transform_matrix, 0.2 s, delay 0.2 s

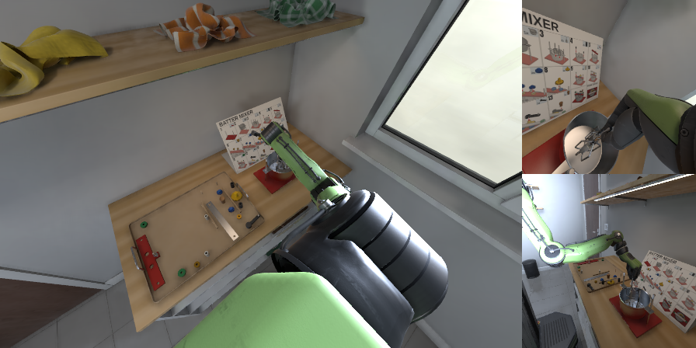R 502 -507 201, 2 -5 -100, 30 -95 5, 0, tips 15 36 124, 16 54 126, 7 45 63, -10 43 55. Base. Head -41 53. Camera 106 -49 800, 46 -40 -80, -65 -76 0
matrix: 0.954 0.300 0.021 0.502 0.301 -0.953 -0.047 -0.507 0.006 0.051 -0.999 0.201; gripper: 0.000; thumb: 0.015 0.036 0.124; index: 0.016 0.054 0.126; middle: 0.007 0.045 0.063; ring: -0.010 0.043 0.055
base: 0.000 0.000 0.000
head: -0.713 0.919

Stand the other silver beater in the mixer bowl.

matrix: 0.951 0.308 0.027 0.503 0.309 -0.950 -0.040 -0.507 0.014 0.046 -0.999 0.190; thumb: 0.017 0.045 0.121; index: 0.018 0.045 0.122; middle: 0.007 0.045 0.062
head: -0.711 0.919
